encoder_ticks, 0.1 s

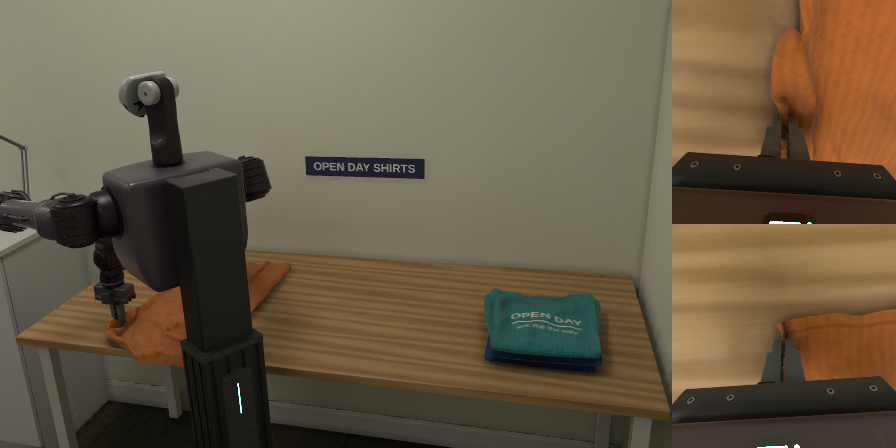R joints 67 20 -64 24 -62 -36 -47, 673 -348 17, 17 -24 -96, -81 -58 0, 2. L joints 86 17 -117 94 -61 -6 -72, 431 52 17, 1 -1 -100, -85 -53 -1, 6. Torso joints 724. Base. Camera -1416 656 938, 74 -58 -33, -63 -78 -5
2807,2279,1314,2316,1347,1640,1512,2,3032,2246,715,3113,1349,1981,1223,6,724,0,0,2048

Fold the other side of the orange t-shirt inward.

2806,2296,1314,2346,1330,1636,1531,0,3037,2246,721,3124,1336,1986,1239,7,724,0,0,2048
